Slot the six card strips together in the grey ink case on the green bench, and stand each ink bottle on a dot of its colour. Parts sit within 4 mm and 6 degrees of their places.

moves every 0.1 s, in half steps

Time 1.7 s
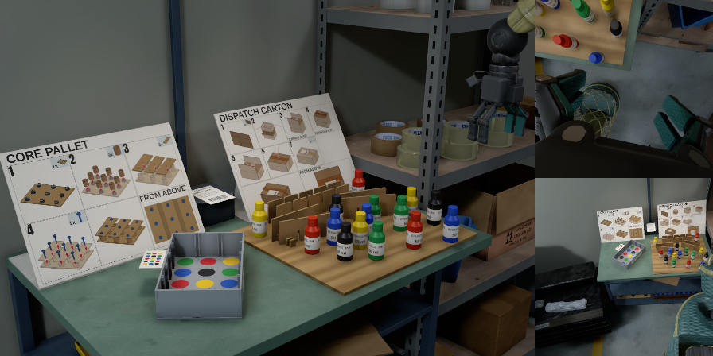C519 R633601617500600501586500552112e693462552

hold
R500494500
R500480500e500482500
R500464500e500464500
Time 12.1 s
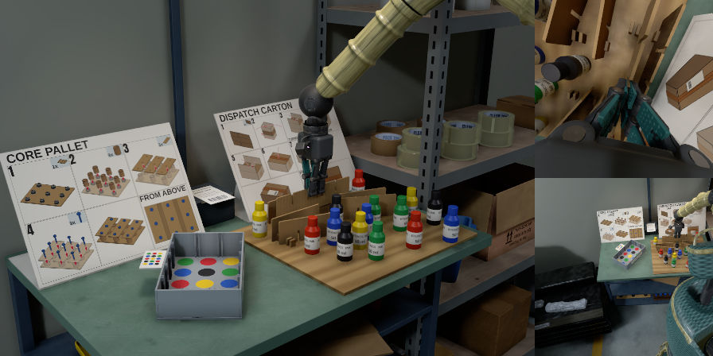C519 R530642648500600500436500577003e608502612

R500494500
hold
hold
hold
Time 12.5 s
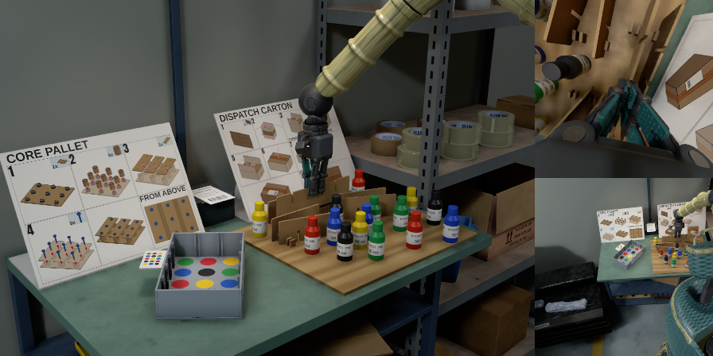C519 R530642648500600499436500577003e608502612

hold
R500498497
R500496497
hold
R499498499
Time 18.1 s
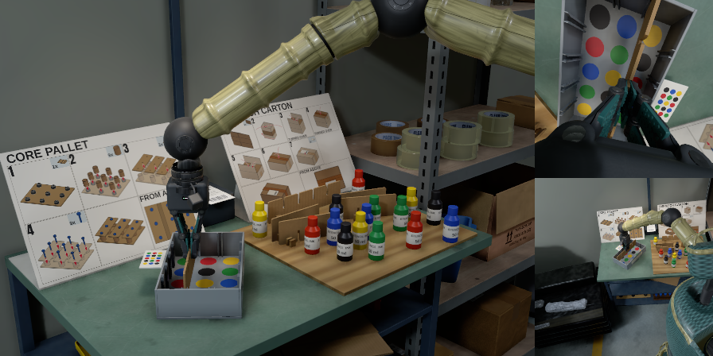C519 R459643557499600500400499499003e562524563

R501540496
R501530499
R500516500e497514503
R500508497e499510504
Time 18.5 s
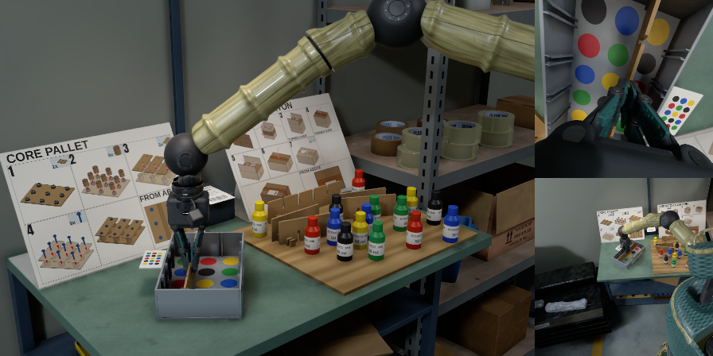C519 R459649556499600501400499499003e561528562

R501506499
hold
hold
R501506499501500499510
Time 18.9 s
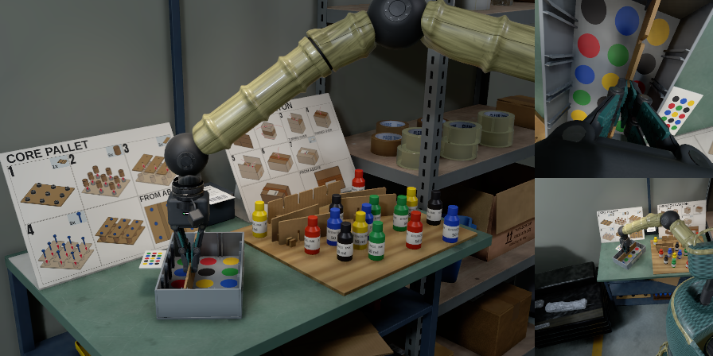C519 R459649556499600501400499499003e561528562

R501506499501500499508
R500504500500500500500
hold
R500486500
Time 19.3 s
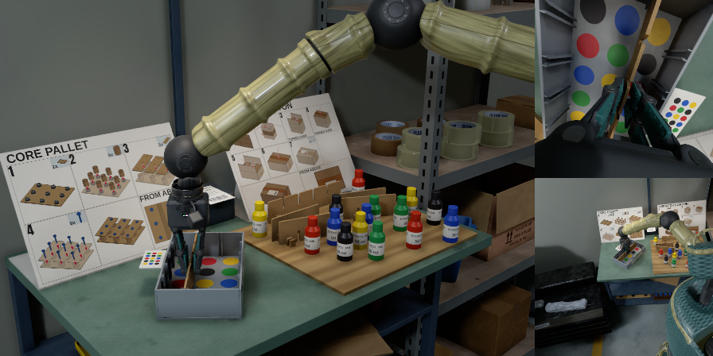C519 R459650556500600501400500499014e560529562

R500466500
R505448507
R515440519
R530448544500502500500
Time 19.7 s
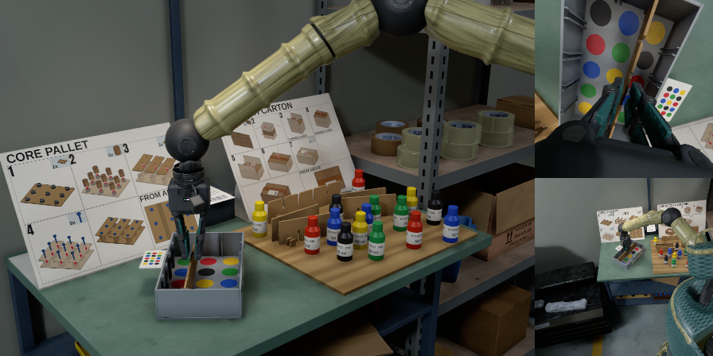C519 R460640558499600501400499499014e563521564

R546462570500506500500
R557476586500512500500
R559484590499518499500
R560488588499524499500
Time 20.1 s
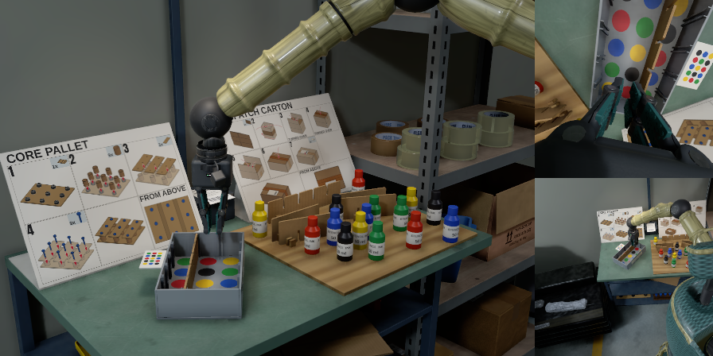C519 R472634575499600501400499507014e572511575

R560490591501530499500
R561492590501532499500
R561494593500534500500
R561496590499536499500
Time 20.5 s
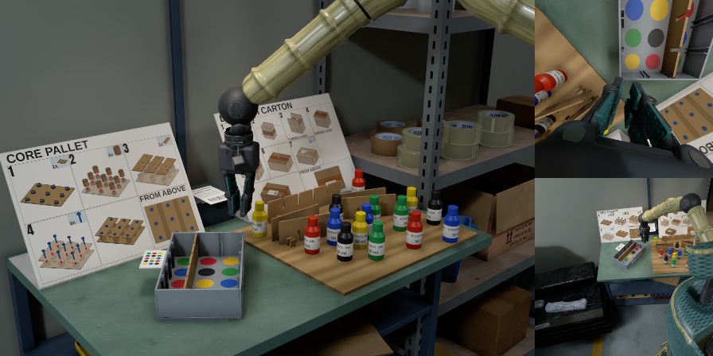C519 R485633595499600501405499531014e581504585

R560494591499538499500
R560496591501538499500
R561494590501538499500
R560494588500536500500e541488541
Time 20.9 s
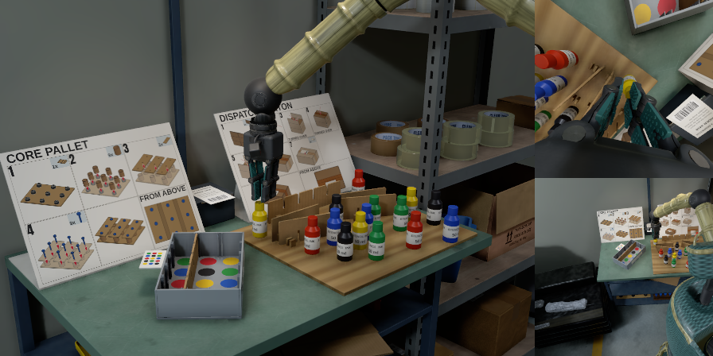C519 R498632615500600500418500557014e590500593

R560496591500532500500e544492544
R561496593501528499500e541496541
R561498590501524499500e541496538
R558498587500518500500e540500540
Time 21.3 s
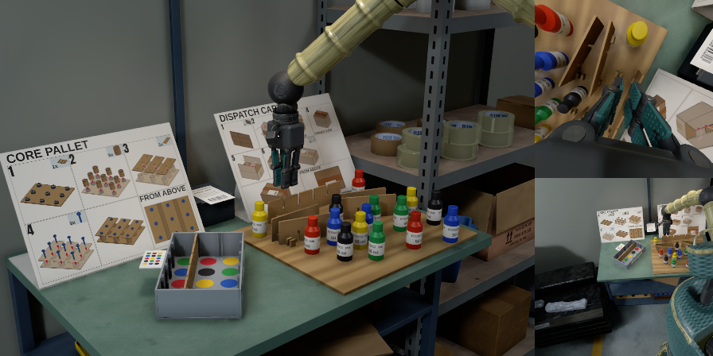C519 R512631635500600500432500573014e600499603

R560498588500512500500e543504542
R554502577501508499500
R540508559
R523508535
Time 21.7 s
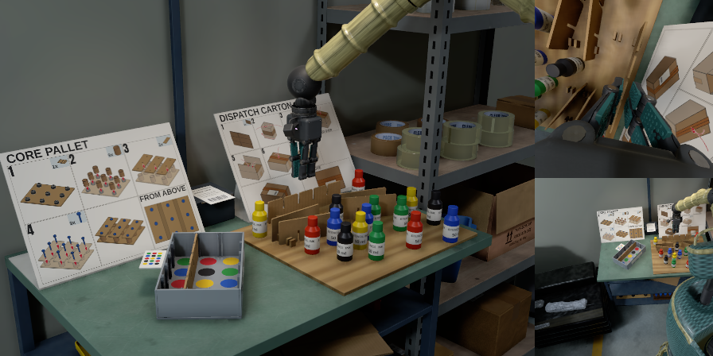C519 R523632652500600500437500578014e608500611

R510504512
hold
hold
R499498499
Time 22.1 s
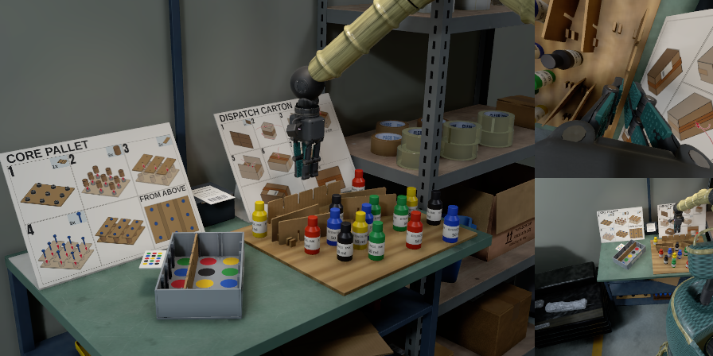C519 R525633654500600500437500578014e608501612

hold
hold
R497498497
hold
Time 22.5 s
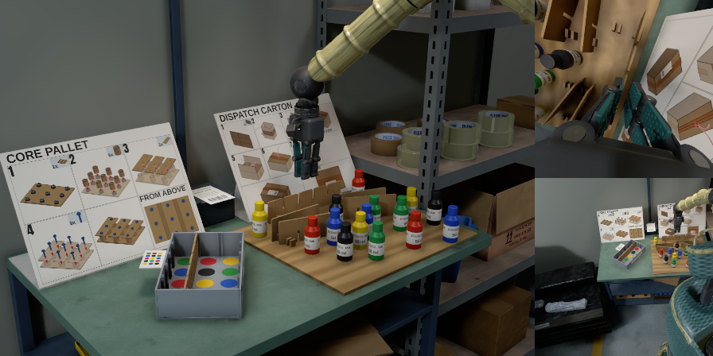C519 R524633654500600500437500578014e608501612

hold
hold
R503516500
R503534500
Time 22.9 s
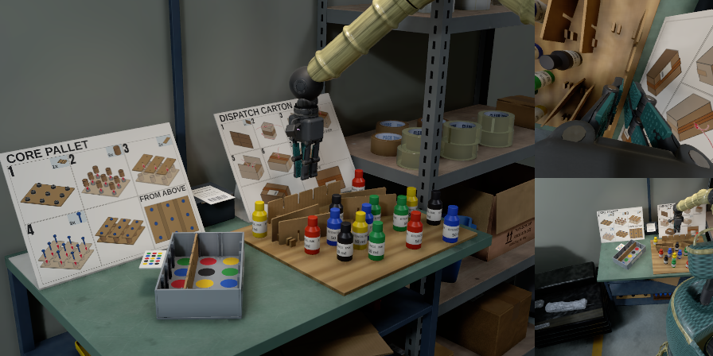C519 R524634654500600501437500578014e608502612

R501552499
R500560500499500501500
R501552499
R501536499
